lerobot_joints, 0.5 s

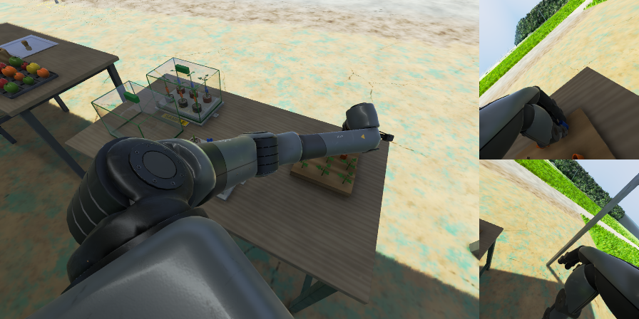R joints 59 93 -17 118 91 -93 44, 514 -304 1319, 0 0 -100, 100 0 0, 96, tips 17 -13 122, 29 106 123, 6 107 125, -18 107 121. L joints 50 24 -41 48 20 -58 57, 767 250 858, 0 0 -100, -92 -40 1, 2, tips 17 -37 123, 24 -58 125, 6 -55 124, -13 -41 64. Torso joints 695. Base. Head 52 50. Camera 98 60 1446, 40 50 -77, 78 -62 0
{"right_j1.pos": 59.4, "right_j2.pos": 92.5, "right_j3.pos": -17.5, "right_j4.pos": 118.0, "right_j5.pos": 91.4, "right_j6.pos": -92.7, "right_j7.pos": 43.8, "right_grip.pos": 100, "right_thumb_x.pos": 16.8, "right_thumb_y.pos": -12.7, "right_thumb_z.pos": 121.9, "right_index_x.pos": 29.1, "right_index_y.pos": 106.0, "right_index_z.pos": 123.5, "right_middle_x.pos": 5.6, "right_middle_y.pos": 107.0, "right_middle_z.pos": 124.6, "right_ring_x.pos": -18.0, "right_ring_y.pos": 106.8, "right_ring_z.pos": 121.1, "left_j1.pos": 50.4, "left_j2.pos": 23.9, "left_j3.pos": -40.7, "left_j4.pos": 48.1, "left_j5.pos": 19.7, "left_j6.pos": -58.2, "left_j7.pos": 56.7, "left_grip.pos": 2, "left_thumb_x.pos": 16.6, "left_thumb_y.pos": -37.4, "left_thumb_z.pos": 123.4, "left_index_x.pos": 24.4, "left_index_y.pos": -57.7, "left_index_z.pos": 125.1, "left_middle_x.pos": 5.6, "left_middle_y.pos": -54.7, "left_middle_z.pos": 124.0, "left_ring_x.pos": -13.2, "left_ring_y.pos": -40.5, "left_ring_z.pos": 64.3, "t1.pos": 695.2, "forward.pos": 0.0, "left.pos": 0.0, "turn_left.pos": 0.0, "pan.pos": 51.5, "tilt.pos": 50.0}

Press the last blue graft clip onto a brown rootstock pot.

{"right_j1.pos": 59.4, "right_j2.pos": 92.6, "right_j3.pos": -17.4, "right_j4.pos": 118.0, "right_j5.pos": 91.4, "right_j6.pos": -92.7, "right_j7.pos": 43.9, "right_grip.pos": 100, "right_thumb_x.pos": 16.8, "right_thumb_y.pos": -12.7, "right_thumb_z.pos": 121.9, "right_index_x.pos": 29.1, "right_index_y.pos": 105.9, "right_index_z.pos": 123.5, "right_middle_x.pos": 5.6, "right_middle_y.pos": 107.0, "right_middle_z.pos": 124.6, "right_ring_x.pos": -18.0, "right_ring_y.pos": 106.8, "right_ring_z.pos": 121.1, "left_j1.pos": 38.0, "left_j2.pos": 38.1, "left_j3.pos": -35.0, "left_j4.pos": 76.8, "left_j5.pos": 22.4, "left_j6.pos": -68.3, "left_j7.pos": 54.6, "left_grip.pos": 0, "left_thumb_x.pos": 17.7, "left_thumb_y.pos": -44.5, "left_thumb_z.pos": 121.3, "left_index_x.pos": 23.4, "left_index_y.pos": -51.6, "left_index_z.pos": 123.1, "left_middle_x.pos": 5.6, "left_middle_y.pos": -52.3, "left_middle_z.pos": 123.4, "left_ring_x.pos": -13.2, "left_ring_y.pos": -40.6, "left_ring_z.pos": 59.6, "t1.pos": 695.2, "forward.pos": 0.1, "left.pos": 0.0, "turn_left.pos": 0.0, "pan.pos": 51.5, "tilt.pos": 50.0}
